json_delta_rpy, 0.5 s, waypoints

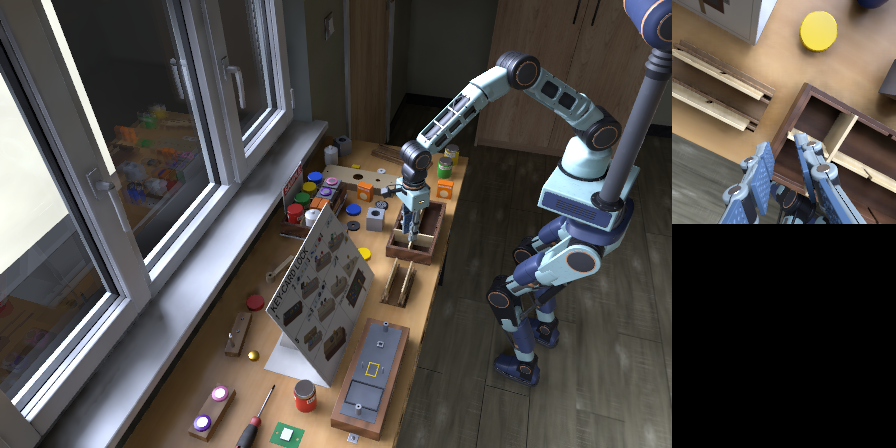R 383 469 134, 0 -1 -100, 87 -49 1, 26. Base. Camera -166 1540 1214, 46 -59 -66, -80 -59 -3

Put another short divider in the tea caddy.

{"arm": {"position": {"x": -3.0, "y": 70.1, "z": 1.6}, "rotation": {"roll": -0.3, "pitch": 0.3, "yaw": 33.7}}}
